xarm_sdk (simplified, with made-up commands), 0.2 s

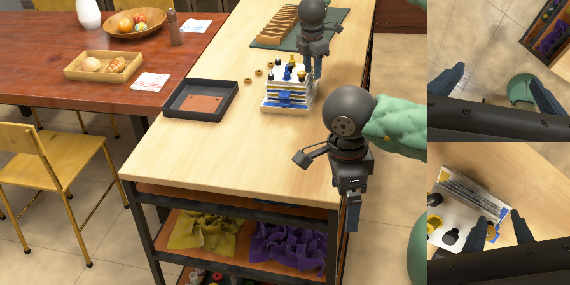R 635 -147 146, 0 -1 -100, -44 90 -1, 40. L 691 559 262, 0 0 -100, 0 -100 0, 110. Base. Camera 858 1208 927, 8 -80 -60, -99 0 -13
right.set_servo_cartesian([634.6, -146.7, 146.3, -179.7, -0.1, -153.9])
right.set_gripper_position(312)
left.set_servo_cartesian([691.4, 558.7, 261.9, 180.0, 0.0, 0.0])
left.set_gripper_position(850)
base.move(0.0, 0.0, 0.0)

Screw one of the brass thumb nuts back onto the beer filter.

right.set_servo_cartesian([641.7, -124.1, 146.5, -180.0, 0.2, -151.4])
right.set_gripper_position(309)
left.set_servo_cartesian([691.6, 560.1, 261.2, 180.0, 0.1, 0.0])
base.move(-0.1, 0.2, 0.0)
